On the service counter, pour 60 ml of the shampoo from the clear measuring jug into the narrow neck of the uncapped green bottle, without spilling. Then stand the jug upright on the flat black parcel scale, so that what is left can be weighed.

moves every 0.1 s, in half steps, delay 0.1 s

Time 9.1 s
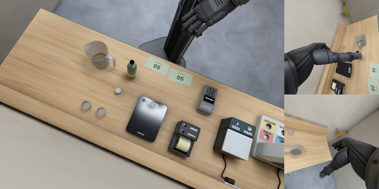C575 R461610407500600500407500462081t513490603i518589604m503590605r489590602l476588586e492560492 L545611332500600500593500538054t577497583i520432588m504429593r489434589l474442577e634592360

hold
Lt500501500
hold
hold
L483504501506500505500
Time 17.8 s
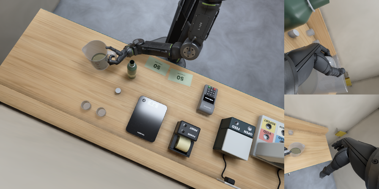C575 R461610407500600500407500462081t513490603i518589604m503590605r489590602l476588586e492560492 L464711356407465506513481597016t527496603i518465568m505468558r492470554l472452573e570692360

Lt480491501m498500492r500499493
L501492501
L501494501500500503500r501499493
Lm501500492
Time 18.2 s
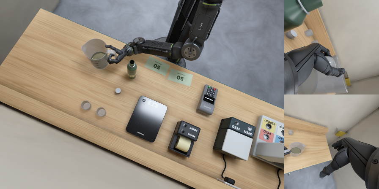C575 R461610407500600500407500462081t513490603i518589604m503590605r489590602l476588586e492560492 L464709356407465506513481597016t527496604i518465568m503468558r492470553l473452573e571691359

hold
L503494503
L504476504e501494490
L511452505e512490481
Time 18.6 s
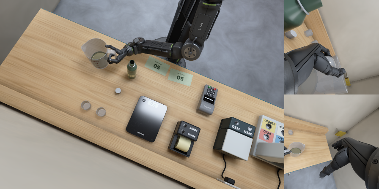C575 R461610407500600500407500462081t513490603i518589604m503590605r489590602l476588586e492560492 L464708356407464506513481597016t527496603i518465568m503468558r492470553l473452573e571691359

L520418505e529482469
L533390500500502503500e544472456
L545372490500508503500e556454437
L554368477499518504500e564430420
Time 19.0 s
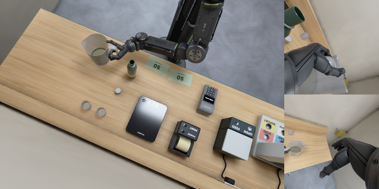C575 R461610407500600500407500462081t513490603i518589604m503590605r489590602l476588586e492560492 L467695356407465506514481597017t527496603i518465568m503468558r492470553l473452573e576688354

R503498503 L560376460500530503500e572398403
L562386449499538501500e575368394
L556402443497544497500
L551418443495546490500
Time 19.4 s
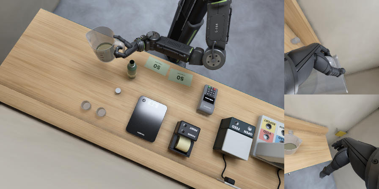C575 R461610407500600500407500462081t513490603i518589604m503590605r489590602l476588586e492560492 L477675349409465521530481594016t527496604i518465568m504468558r492470553l473452573e588673339

L541432448491544483500
L535442454488542478500
L530450459485540478500
L526456461484536476500
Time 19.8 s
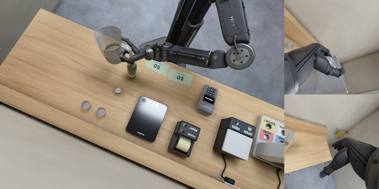C575 R461610407500600500407500462081t513490603i518589604m503590605r489590602l476588586e492560492 L484664341415475546551481584016t527496603i518465568m504468558r492470553l473452573e597644326

L524462465482534475500
L522466468481532474500
L523470470478530474500
L523474472475528474500
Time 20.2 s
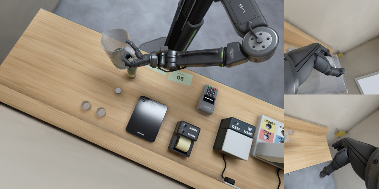C575 R461610407500600500407500462081t513490603i518589604m503590605r489590602l476588586e492560492 L488659335423493564564481574017t527496603i518465568m504468558r492470553l473452573e598620324

L525480477474526473500
L525484479471526473500
L526490484468526473500
L525496485465524473500
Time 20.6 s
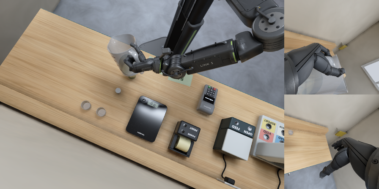C575 R461610407500600500407500462081t513490603i518589604m503590605r489590602l476588586e492560492 L493657331435515574572481567016t527496604i518465568m504469558r492470553l473452573e596604326

L526502486465522473500
L528508488464520474500
L529518489462520476500
L531528488461518477500
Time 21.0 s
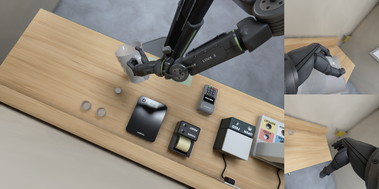C575 R461610407500600500407500462081t513490603i518589604m503590605r489590602l476588586e492560492 L497659328449540576577483561017t527496603i518465568m504469558r492470553l473452573e589590330

L529540489465516478500
L525546491470512483500
L520544494480508489500
L513536495487504493500
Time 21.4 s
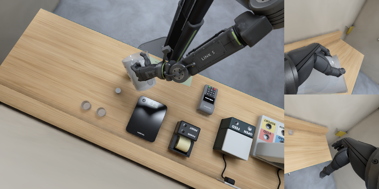C575 R461610407500600500407500462081t513490603i518589604m503590605r489590602l476588586e492560492 L502666326461559571581485557017t527496603i518465568m504469558r492470553l473452573e585585332

L508522500
hold
hold
L502498504499500499500
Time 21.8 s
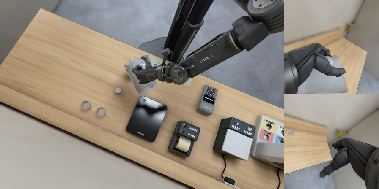C575 R461610407500600500407500462081t513490603i518589604m503590605r489590602l476588586e492560492 L503671325463562569581486557016t527496604i518465568m504469558r492470553l473452573e584587330

hold
hold
L499498504497498497500
L497500506494498497500
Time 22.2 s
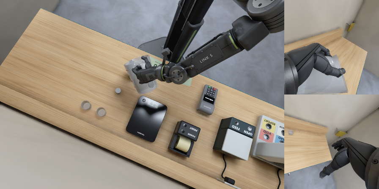C575 R461610407500600500407500462081t513490603i518589604m503590605r489590602l476588586e492560493 L503671325463562569581485557017t527496603i518465568m504469558r492470553l473452573e584587330

L496502510490498496500
L495502514487500493500
L495500517486500492500
L495500520484500491500
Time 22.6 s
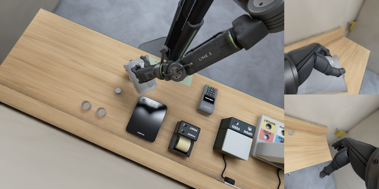C575 R461610407500600500407500462081t513490603i518589604m503590605r489590602l476588586e492560492 L502672326464567565580486558017t527496603i518465568m504469558r492470553l473452573e584587330

L496498519483500492500
L496496519484500493500
L495492517486500492500
L495490514487500493500
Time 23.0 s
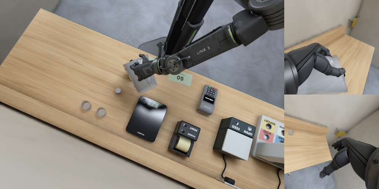C575 R461610407500600500407500462081t513490603i518589604m503590605r489590602l476588586e492560492 L501672328467574559579488559016t527496604i518465568m504469558r492470553l473452573e584585331

L495488514487500493500
L495490514489500495500
L498490514489500495500
L499492513491500495500
